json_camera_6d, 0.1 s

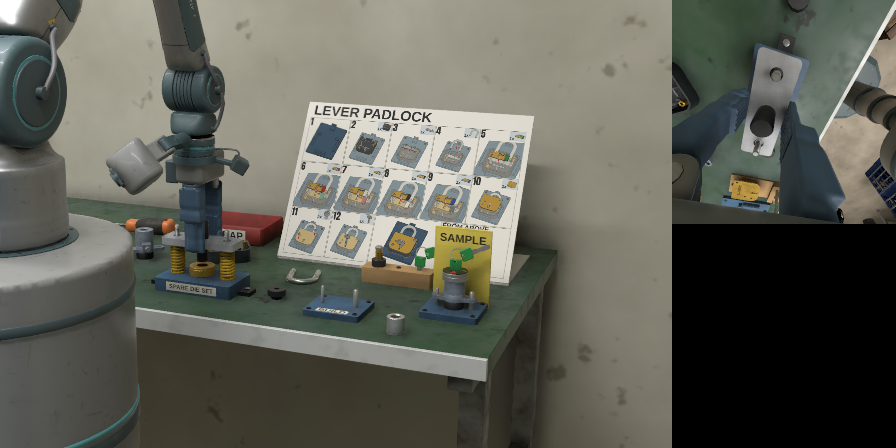R -222 32 1639, -2 97 25, -35 22 -91, 41. Base. Camera 518, 1 -97 -25
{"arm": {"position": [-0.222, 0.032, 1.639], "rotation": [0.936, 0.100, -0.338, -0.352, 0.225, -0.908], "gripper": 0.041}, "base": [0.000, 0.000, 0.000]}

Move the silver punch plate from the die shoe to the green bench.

{"arm": {"position": [-0.223, 0.020, 1.637], "rotation": [0.936, 0.100, -0.338, -0.352, 0.225, -0.909], "gripper": 0.032}, "base": [0.000, 0.000, 0.000]}
